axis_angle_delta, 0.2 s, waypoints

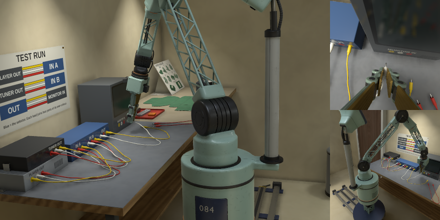R -483 -571 885, 0 -27 -96, -100 2 0, 10. Base. Camera 1545 311 1434, -92 -31 -23, -31 95 -5

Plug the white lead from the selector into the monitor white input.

position: -3.5 -2.0 -1.0; rotation: -0.84 0.53 -0.09 0.4; gripper: 0.0
base: 0.0 0.0 0.0
